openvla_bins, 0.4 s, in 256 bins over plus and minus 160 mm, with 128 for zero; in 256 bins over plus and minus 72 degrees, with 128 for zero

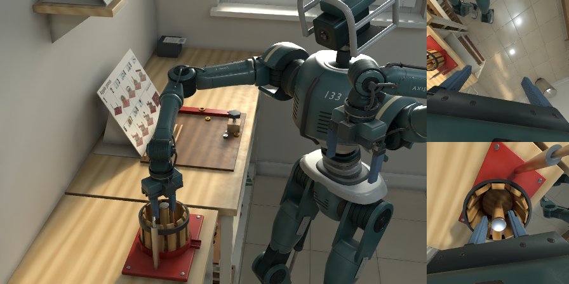R -144 198 1635, 0 85 53, 81 -31 49, 44. L 302 49 1228, -1 85 52, 59 43 -69, 110. Base. Camera 1158, 1 -85 -52

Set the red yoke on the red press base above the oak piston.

132 56 117 128 125 127 101 128 128 128 128 128 128 255 128 128 128
